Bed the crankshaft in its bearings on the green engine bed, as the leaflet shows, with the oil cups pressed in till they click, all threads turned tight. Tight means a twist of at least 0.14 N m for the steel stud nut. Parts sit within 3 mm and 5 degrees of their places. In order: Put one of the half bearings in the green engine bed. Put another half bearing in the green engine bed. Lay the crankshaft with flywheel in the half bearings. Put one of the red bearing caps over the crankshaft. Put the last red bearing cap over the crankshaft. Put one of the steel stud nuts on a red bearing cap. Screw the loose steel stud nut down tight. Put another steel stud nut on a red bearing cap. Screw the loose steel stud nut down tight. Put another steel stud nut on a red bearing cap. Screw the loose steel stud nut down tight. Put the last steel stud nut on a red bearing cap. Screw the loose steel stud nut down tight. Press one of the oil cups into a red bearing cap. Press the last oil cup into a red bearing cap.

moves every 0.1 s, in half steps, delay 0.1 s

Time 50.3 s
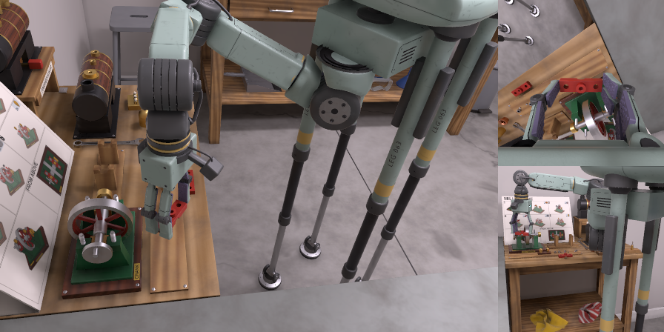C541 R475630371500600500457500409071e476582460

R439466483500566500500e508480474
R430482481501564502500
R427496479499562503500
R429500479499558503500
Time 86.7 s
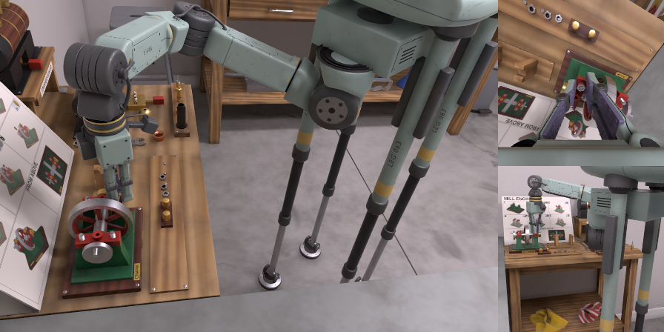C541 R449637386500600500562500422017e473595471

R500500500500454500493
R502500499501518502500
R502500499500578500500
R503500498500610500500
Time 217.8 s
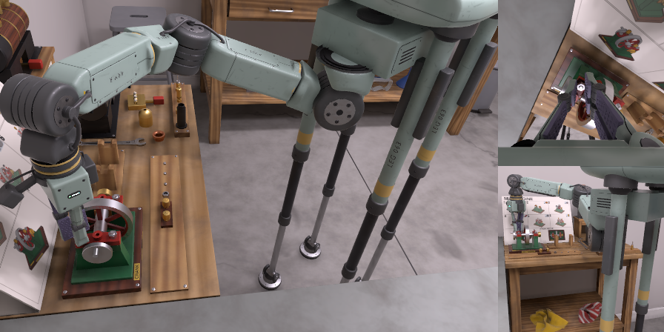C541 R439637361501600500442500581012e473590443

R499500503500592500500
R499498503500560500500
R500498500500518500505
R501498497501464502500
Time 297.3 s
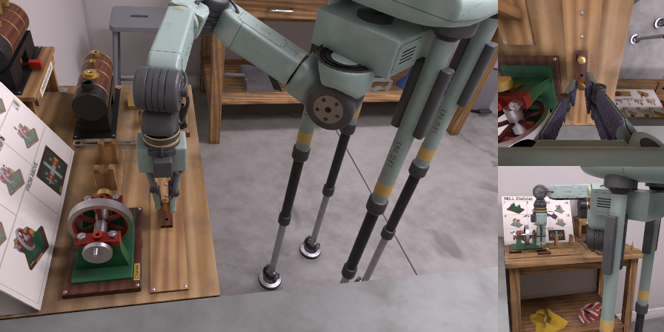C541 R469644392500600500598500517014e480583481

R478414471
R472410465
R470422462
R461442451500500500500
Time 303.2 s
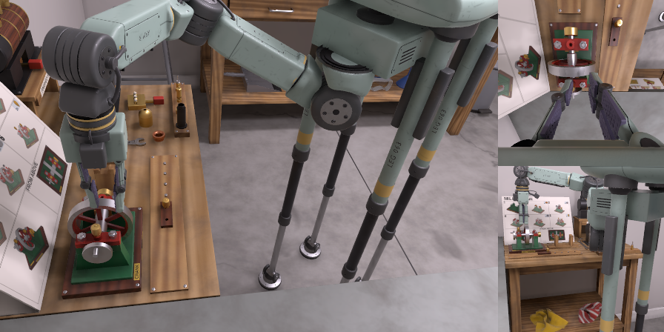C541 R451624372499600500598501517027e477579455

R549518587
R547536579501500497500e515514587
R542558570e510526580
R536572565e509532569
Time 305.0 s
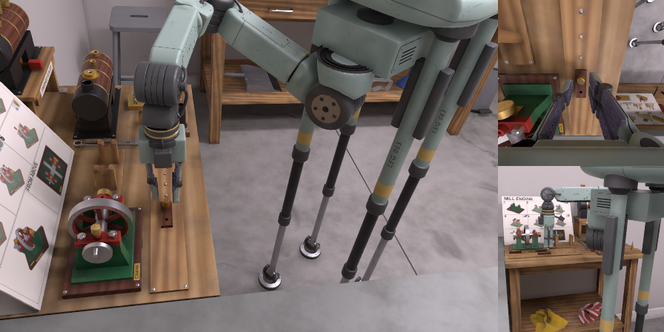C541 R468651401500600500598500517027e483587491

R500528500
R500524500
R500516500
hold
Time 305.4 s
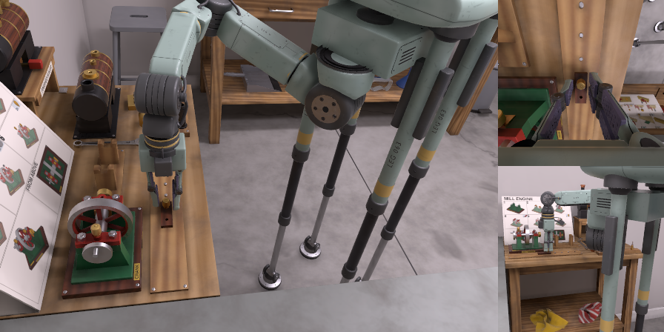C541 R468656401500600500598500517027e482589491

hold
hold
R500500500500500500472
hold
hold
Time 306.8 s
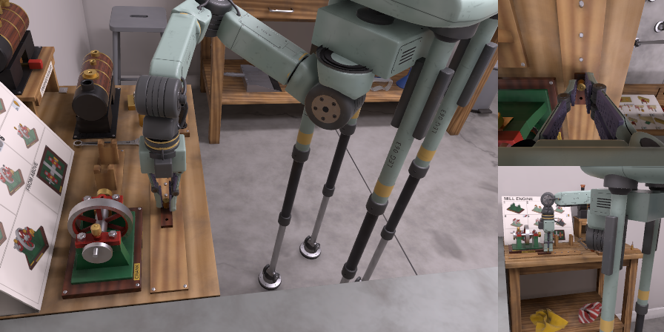C541 R468656401500600500598500518013e482589491

R497462499
R492450495
R484440489e500482484
R475432482e497480476
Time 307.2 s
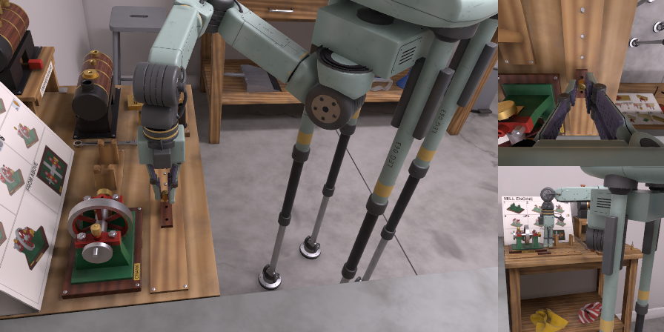C541 R468649401500600500598500517013e483586490

R463424478e496474465
R455418471e495472456
R445434463
R435454457
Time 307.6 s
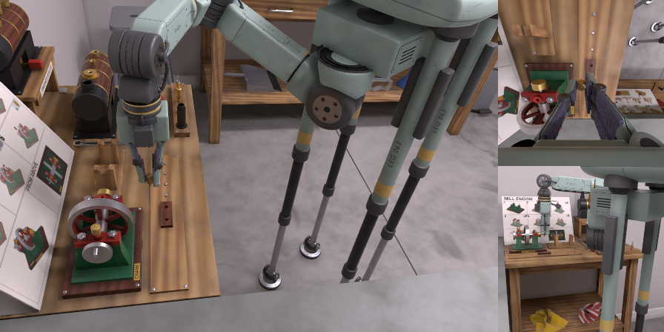C541 R459631395501600500598499518013e481581481

R432474457
R440488461
R451496469
R463506478
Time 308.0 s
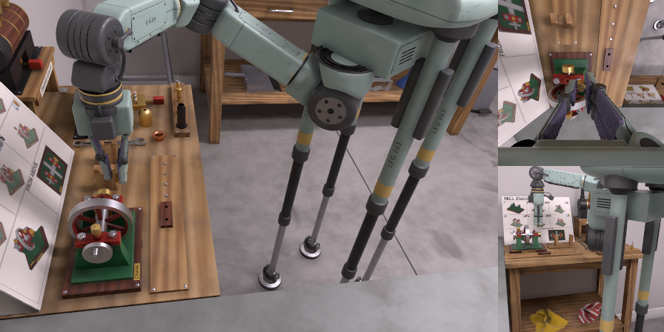C541 R446626387501600500598499518013e478580468

R478512487
R491514493
R499508498
hold
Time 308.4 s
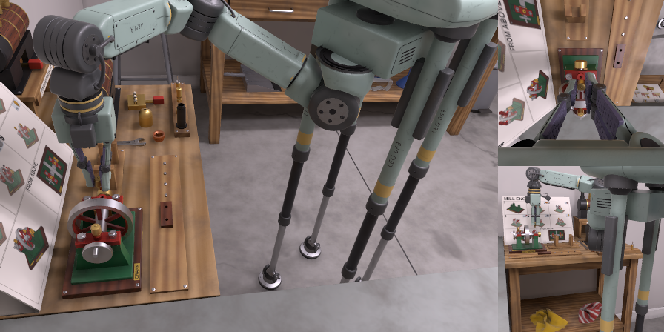C541 R442628384501600500598499517013e477582466

hold
hold
hold
R500510500
R498518501
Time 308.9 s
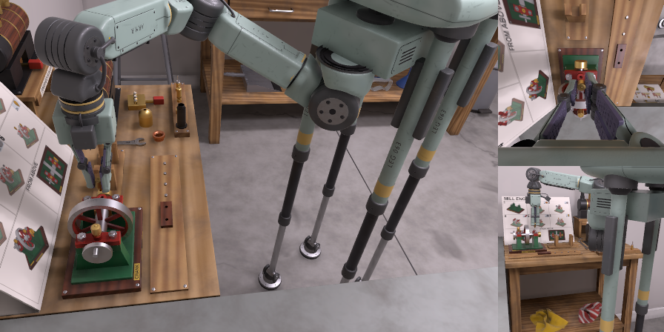C541 R442628384500600500598500518013e477582466

R498522501
R500522500
R500522500
R500520500
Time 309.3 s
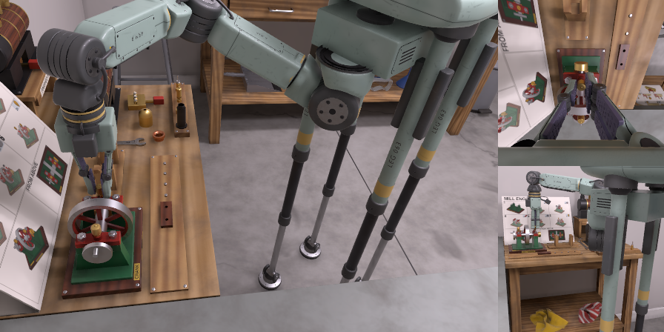C541 R442633384500600500598500518013e476584467

R500520500
R500524500
R500530500
R500534500
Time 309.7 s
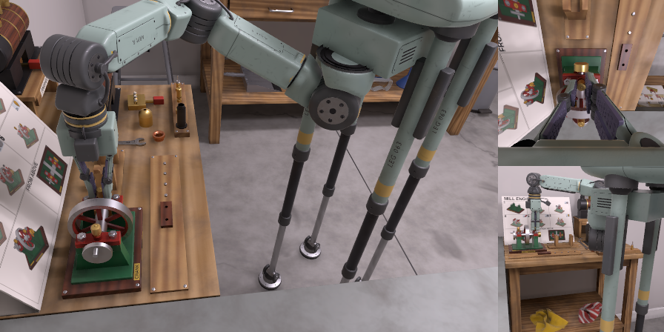C541 R442634384500600499598501517013e476584468

R500536500
hold
hold
hold
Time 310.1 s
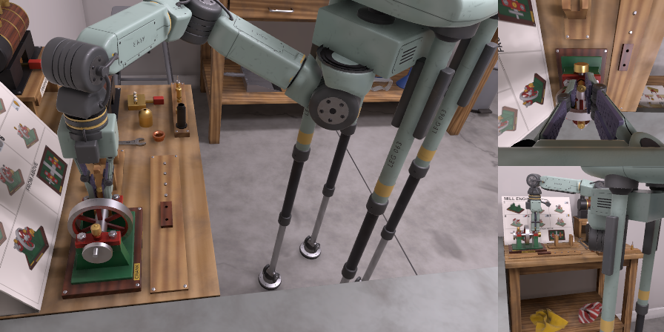C541 R442635384499600499598501517013e476585468

hold
R500518500
R500510500
R500504500
R500498500
R500496500
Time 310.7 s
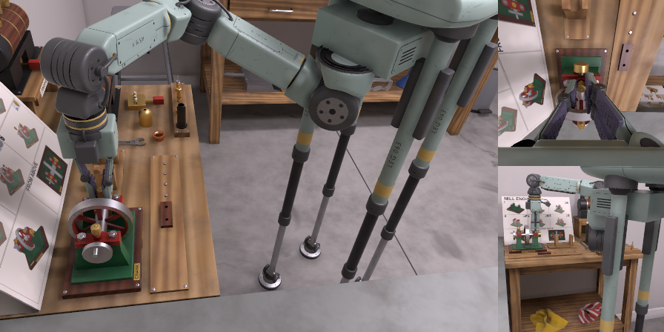C541 R442635384500600500598500517013e476585468

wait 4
R500500500500500500500
hold
hold
hold
R500500500500500500510
R500500500500500500509
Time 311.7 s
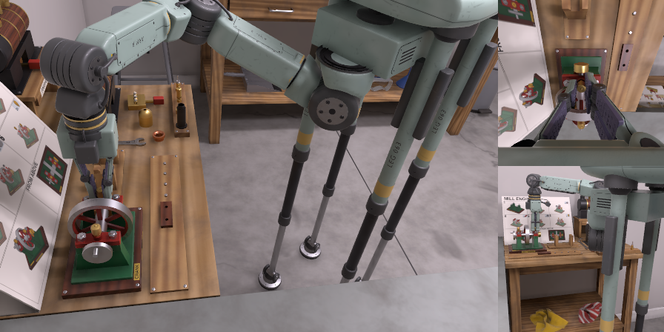C541 R442635384500600499598500517013e476584468

hold
hold
hold
hold
R500488500
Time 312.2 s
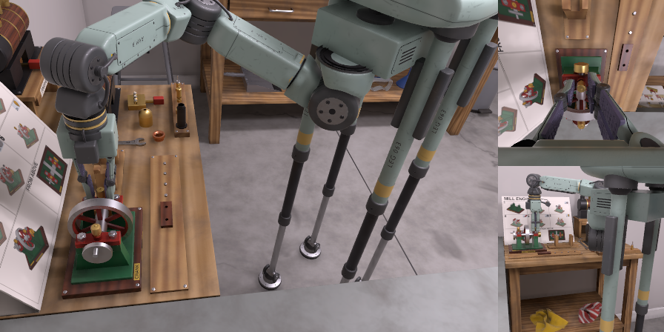C541 R442635384500600499598500517022e476584468

R500470500
R503446501
R507430500502500499500
R524428502
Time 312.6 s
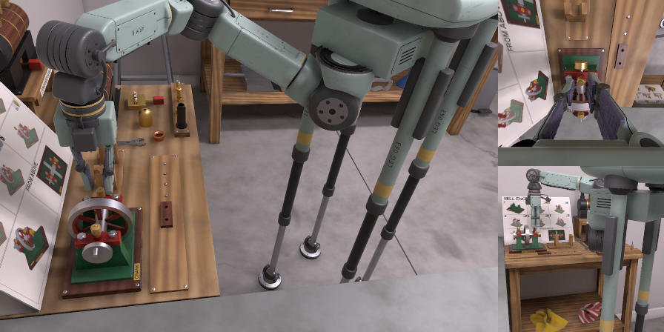C541 R443625384500600500598500517022e478580466

R546436503500500500538
R571454506
R592468506
R594478505
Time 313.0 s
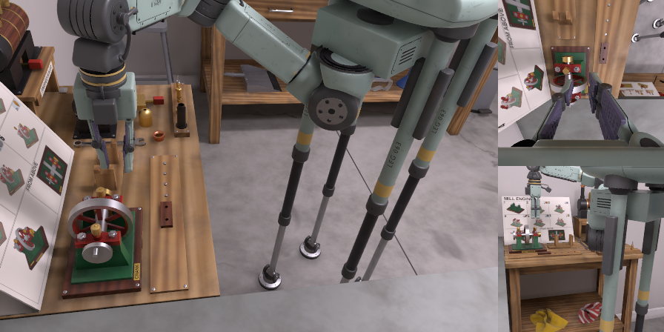C541 R457615385500600500598501517034e483573470

R585484505
R570488505e509492515
R553490503e497508507
R536494502e489518502
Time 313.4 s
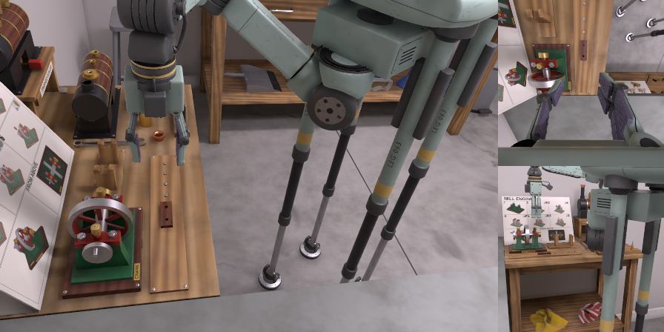C541 R471612386499600500598501517060e486570473

R522498501e490516499
R510500501e493510500
hold
R500500500
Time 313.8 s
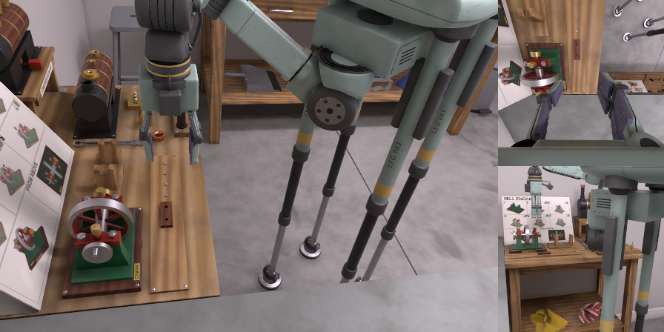C541 R475611387500600500598500517060e484572474

hold
hold
hold
hold
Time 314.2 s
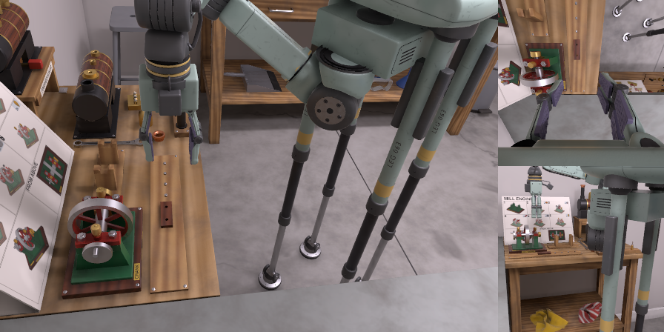C541 R475611387500600500598500517060e484573474

hold
hold
hold
hold
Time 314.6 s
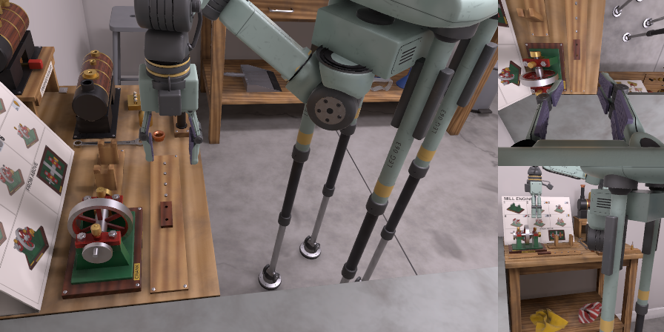C541 R475611387500600500598500517060e484573474

done
